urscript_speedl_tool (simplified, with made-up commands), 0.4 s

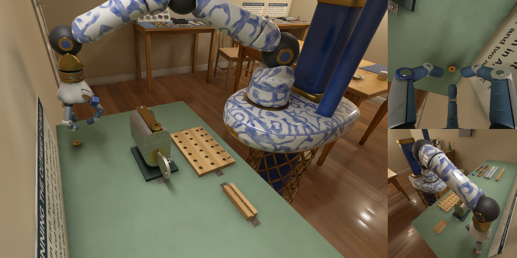R -327 410 570, -6 100 -4, -89 -7 -44, 36, tips 0 -26 133, 23 13 132, -22 13 133. Base. Camera 514, 4 58 82, 100 -7 0

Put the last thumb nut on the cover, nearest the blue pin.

speedl(in_tool([-0.076, 0.042, 0.097, 0.00, 0.01, -0.07]), a=5)
rq_move(190)
set_thumb([0.000, 0.000, 0.000])
set_index([0.000, 0.000, 0.000])
set_middle([0.000, 0.000, 0.000])
set_base([0.000, 0.000, 0.000])
